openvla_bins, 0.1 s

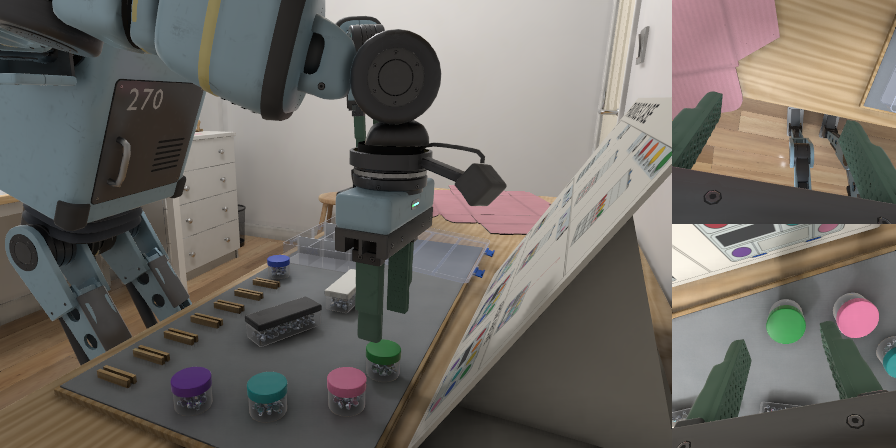R 46 82 433, 0 96 27, -49 23 -84, 54. L 75 -173 1007, 6 97 24, -44 24 -87, 90. Base. Camera 265, 0 -97 -26

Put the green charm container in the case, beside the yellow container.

128 129 128 128 129 128 126 128 128 128 128 128 128 209 128 128 128
